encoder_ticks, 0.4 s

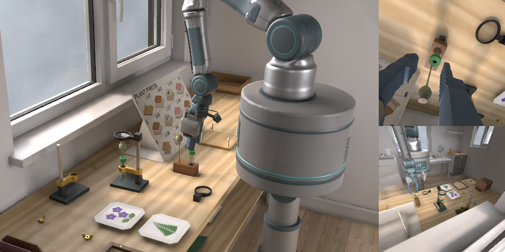R joints 24 62 131 -11 -23 -14, 376 -133 125, 17 1 -99, -1 100 0, 45. Torso joints 426. Camera -107 1435 882, 28 -88 -38, -95 -31 3
2321,2759,3541,1920,1785,1888,45,426

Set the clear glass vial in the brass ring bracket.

2327,2802,3510,1922,1773,1880,35,426
